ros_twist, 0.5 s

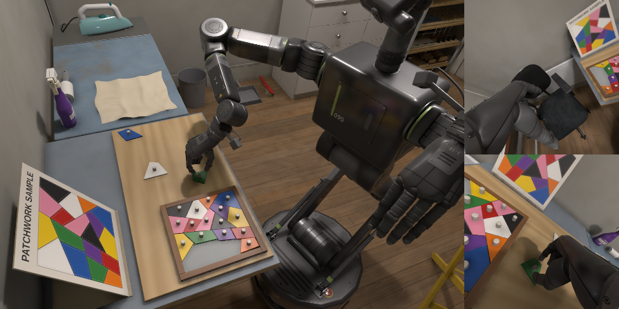R 444 -245 51, 0 0 -100, 94 -35 0, 15, tips 15 25 125, 15 68 126, 7 43 74, -10 40 66, -21 39 59. L 389 281 397, 0 0 -100, -100 0 0, 96, tips 15 12 123, 21 -106 124, 4 -106 125, -13 -107 122, -28 -104 102. Camera 810 354 819, -45 -55 -71, -80 60 5

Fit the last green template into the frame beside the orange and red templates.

right_twist: {linear: {x: 0.001, y: 0.000, z: -0.034}, angular: {x: 0.00, y: 0.00, z: 0.00}}
right_gripper: {position: 0.002}
right_thumb: {thumb_x: 0.000, thumb_y: 0.020, thumb_z: 0.000}
right_index: {index_x: 0.001, index_y: -0.018, index_z: 0.001}
right_middle: {middle_x: 0.000, middle_y: 0.000, middle_z: 0.000}
right_ring: {ring_x: 0.000, ring_y: 0.000, ring_z: 0.000}
right_little: {little_x: 0.000, little_y: 0.000, little_z: 0.000}
left_twist: {linear: {x: 0.000, y: 0.000, z: 0.000}, angular: {x: 0.00, y: 0.00, z: 0.00}}
left_gripper: {position: 0.096}
left_thumb: {thumb_x: 0.000, thumb_y: 0.000, thumb_z: 0.000}
left_index: {index_x: 0.000, index_y: 0.000, index_z: 0.000}
left_middle: {middle_x: 0.000, middle_y: 0.000, middle_z: 0.000}
left_ring: {ring_x: 0.000, ring_y: 0.000, ring_z: 0.000}
left_little: {little_x: 0.000, little_y: 0.000, little_z: 0.000}
